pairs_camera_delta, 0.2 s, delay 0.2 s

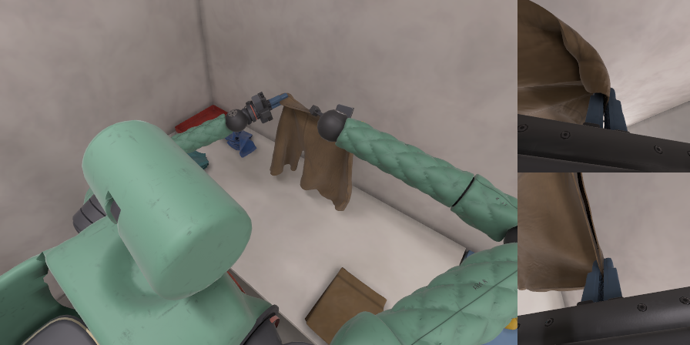R 295 -173 964, 42 -21 88, 24 -91 -33, 3. L 101 -290 1090, 91 -42 -4, -29 -56 -78, 4. Base. Camera 1124, 0 -68 -73

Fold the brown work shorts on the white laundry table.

R: position x=+1 y=+1 z=+1 rotation rx=+0.1 ry=+0.1 rz=+0.2 grip=-3 | L: position x=+2 y=+1 z=-1 rotation rx=+0.6 ry=+1.0 rz=+1.1 grip=-2 | base forward=+0 left=+0 turn_left=+0.0
